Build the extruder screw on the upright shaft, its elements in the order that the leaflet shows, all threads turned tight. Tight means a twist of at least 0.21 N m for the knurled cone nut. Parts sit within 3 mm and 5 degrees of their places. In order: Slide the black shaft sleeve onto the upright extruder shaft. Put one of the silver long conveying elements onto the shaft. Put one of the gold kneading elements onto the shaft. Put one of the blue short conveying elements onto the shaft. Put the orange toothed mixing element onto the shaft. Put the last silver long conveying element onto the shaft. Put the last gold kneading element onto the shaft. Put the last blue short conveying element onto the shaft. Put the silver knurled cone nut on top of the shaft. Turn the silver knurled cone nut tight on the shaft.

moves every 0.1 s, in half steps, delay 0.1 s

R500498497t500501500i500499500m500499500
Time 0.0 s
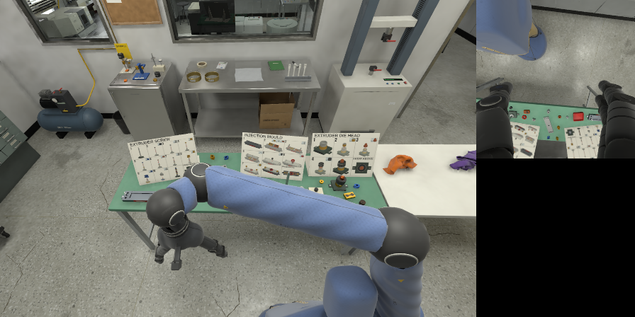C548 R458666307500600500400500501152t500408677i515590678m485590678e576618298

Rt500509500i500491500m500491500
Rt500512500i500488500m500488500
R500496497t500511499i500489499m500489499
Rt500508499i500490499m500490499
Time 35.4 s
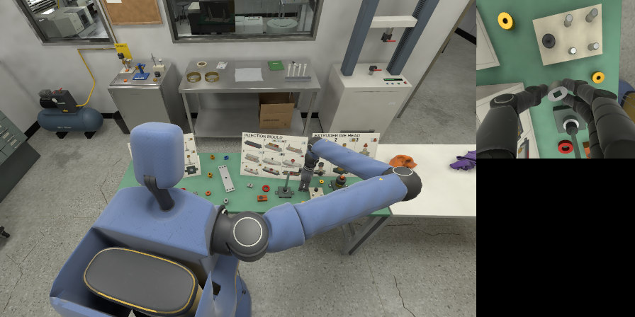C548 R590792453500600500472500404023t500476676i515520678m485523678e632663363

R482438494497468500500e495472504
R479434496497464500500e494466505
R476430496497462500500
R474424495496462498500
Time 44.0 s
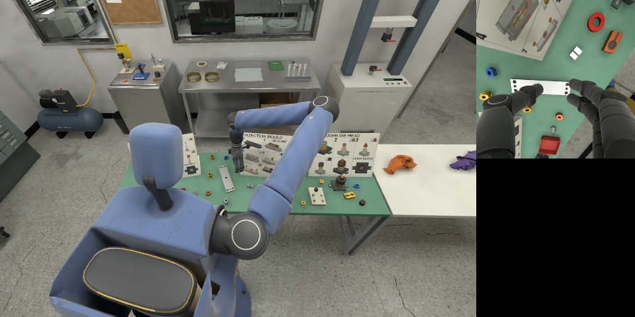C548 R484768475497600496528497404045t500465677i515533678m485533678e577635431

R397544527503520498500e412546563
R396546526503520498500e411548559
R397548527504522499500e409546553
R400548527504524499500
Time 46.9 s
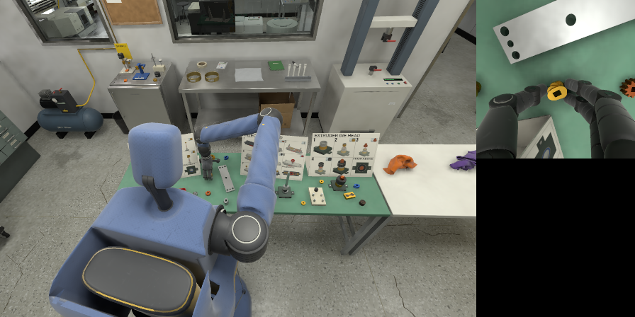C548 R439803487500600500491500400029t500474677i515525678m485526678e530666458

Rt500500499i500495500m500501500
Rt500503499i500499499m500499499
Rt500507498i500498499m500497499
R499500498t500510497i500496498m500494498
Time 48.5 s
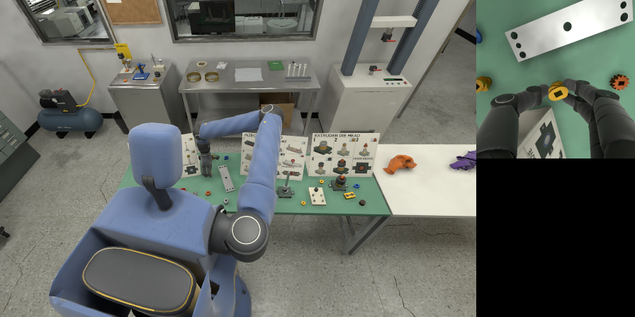C548 R439796487500600500491500400024t500477676i515523678m485525678e531661457

hold
R506480495500496500500
R521460491500492500500
R545444483500484500500
R568442473497476500500e563446474
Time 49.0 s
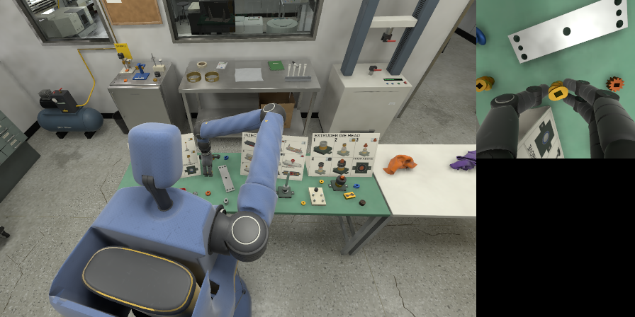C548 R441792486500600500494500400024t500477676i515523678m485525678e534658456

R582442469497472500500
R588446467497474500500
R591450467497476500500
R592450469497478500500
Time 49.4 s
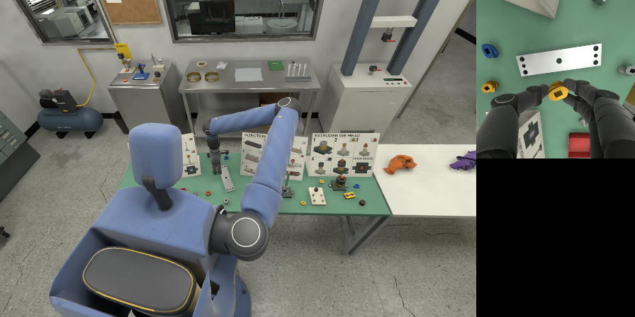C548 R457780480500600499512499401024t500477676i515523678m485525678e550646449

R591454467497478500500e583458448
R593454466497478500500e578456444
R593454466497478500500
R591454464497478500500
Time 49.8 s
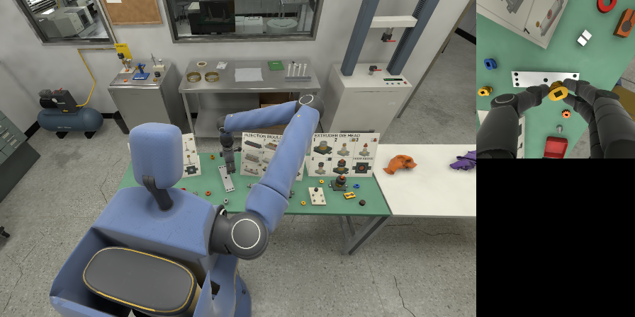C548 R477771473500600499528499404024t500477676i515523678m485525678e568637438

R593454466496478498500
R593454466496478498500e568466432
R593454466496476498500e569464426
R593454466499476498500e568468422
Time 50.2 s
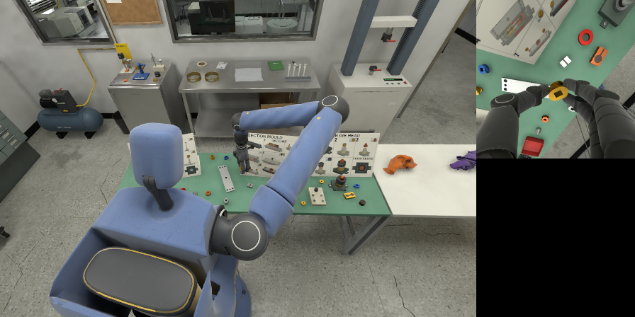C548 R498762466500600497543497410024t500477676i515523678m485525678e585629423

R594454467499478498500e569476419
R593454466496478498500m500493498e561478419
R593454466496478498500e557480417
R591456467498478497500e556482416
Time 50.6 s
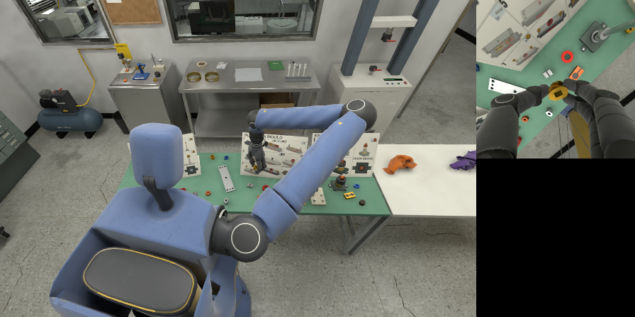C548 R518752460500600496558497419024t500477676i515523678m485525678e599623406

R593458466499478498500e552484414
R593456466498478497500
R593456466496476498500
R589460468498474497500
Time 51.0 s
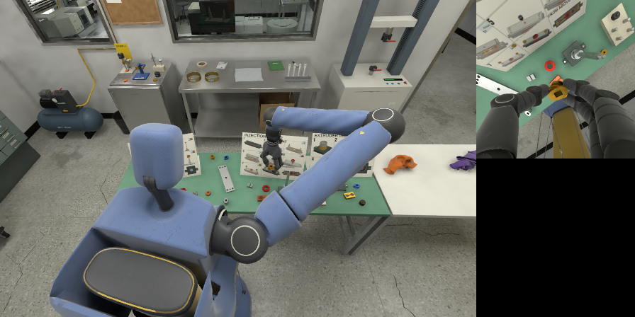C548 R538744453501600496571496429024t500477676i515522678m485524678e611619386

R579470471499476498500e535502427
R564482475499480498500e525506445
R546498482498486497500e519510465
R531510488498490497500e514514482
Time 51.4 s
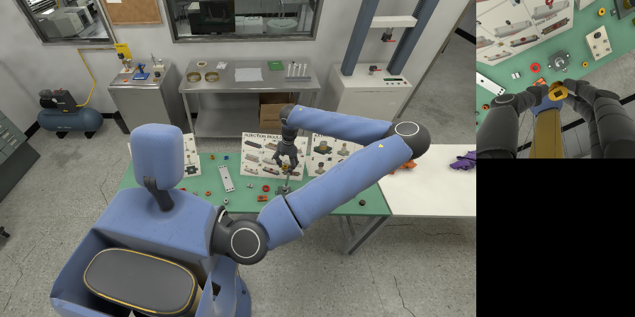C548 R556738447502600495582495443024t500477676i515522678m485524678e619619370

R514510495e510508490
R503502498
hold
hold
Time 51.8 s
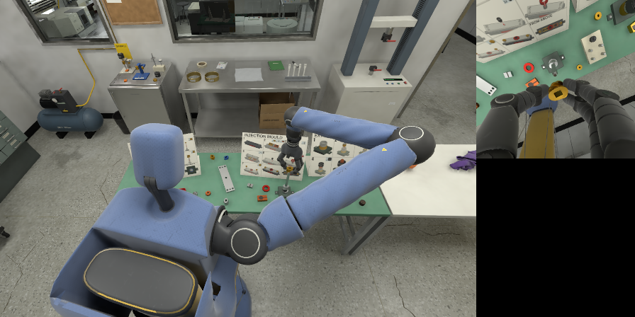C548 R560740445503600494584494446024t500477676i515522678m485524678e620621368

R501502512502500499500
R506510524
R506518524
R503524513
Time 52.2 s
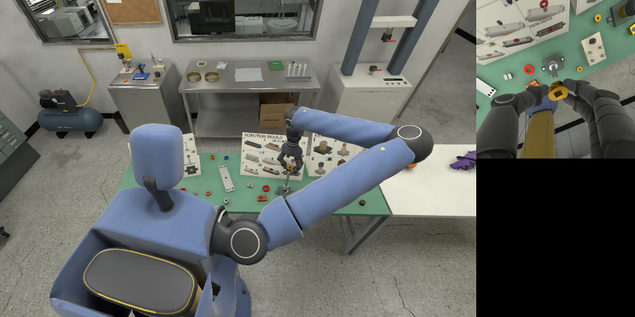C548 R561741448504600495584494446024t500477676i515522678m485524678e620621370

R501524504
R499520498
R498518497
R496518498
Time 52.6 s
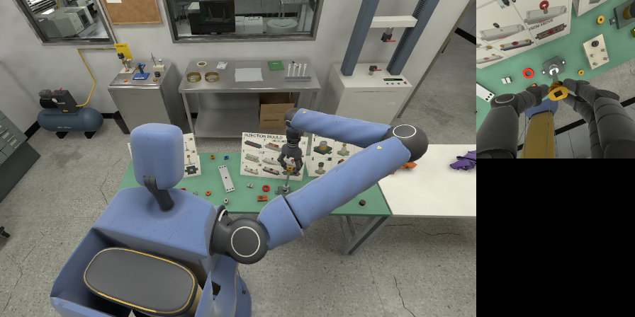C548 R562747450504600494584494446024t500477676i515522678m485524678e620624373

R496518498
R497520500t500506499
R499532498497500502500e500516513
R500544500489502506500
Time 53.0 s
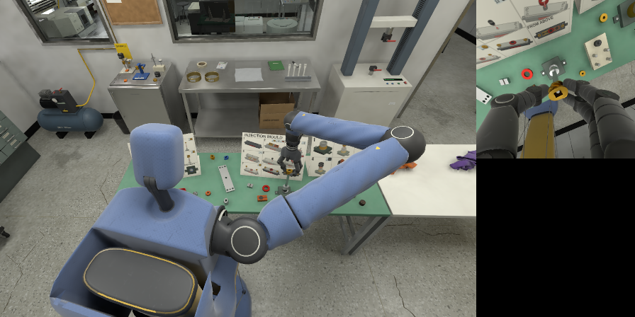C548 R562751450504600495584494446024t500477676i515522678m485524678e620626374

R500552503481502512500
R501556504475502517500
R501556504472502519500
R501556504472502519500
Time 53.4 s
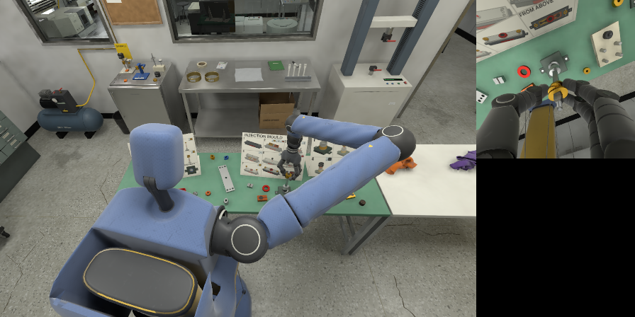C548 R562762450496598482584494446023t500477677i515522677m485524678e619632381

R500560503477502516500i500497500e480542556
R498564501483502511500e484542548
R497556500491500507500e490538533
R498546497e498532517
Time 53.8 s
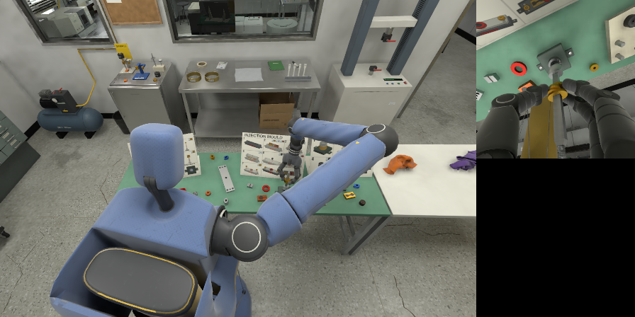C548 R563774450485593465584493446024t500477677i515522676m485524678e615639393

R498532497
R498522497t500505498i500496500m500495498
R496510498t500502500i500498500m500498500
R496502498t500499500i500501500m500501500
